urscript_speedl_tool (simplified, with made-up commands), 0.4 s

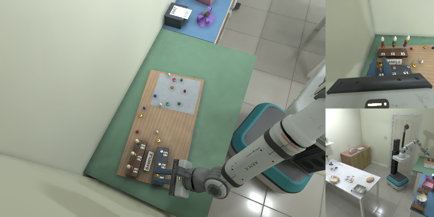R -57 777 78, -83 54 14, 17 0 99, 16. Camera 900, -4 92 39, 100 5 0

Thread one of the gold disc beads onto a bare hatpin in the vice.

speedl(in_tool([-0.024, 0.000, 0.015, 0.00, 0.00, 0.00]), a=5)
rq_move(255)
